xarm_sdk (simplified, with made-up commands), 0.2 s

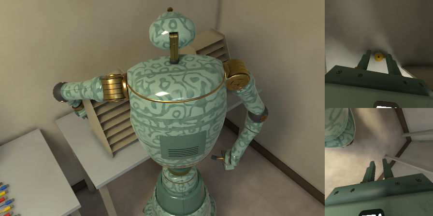R 134 -281 592, 52 1 -85, 85 1 52, 22. L 411 476 798, 11 -33 -94, -94 -34 1, 44. Base. Camera -886 97 2041, 73 -3 -69, -10 -99 -6
right.set_servo_cartesian([134.1, -280.6, 591.5, 148.5, -0.2, 90.9])
right.set_gripper_position(169)
left.set_servo_cartesian([410.9, 475.9, 798.0, 179.4, -20.4, -70.1])
left.set_gripper_position(342)
base.move(0.0, 0.0, 0.0)

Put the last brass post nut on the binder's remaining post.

right.set_servo_cartesian([134.0, -280.5, 591.5, 148.5, -0.2, 90.9])
left.set_servo_cartesian([411.0, 476.1, 798.6, 179.8, -20.7, -70.3])
left.set_gripper_position(33)
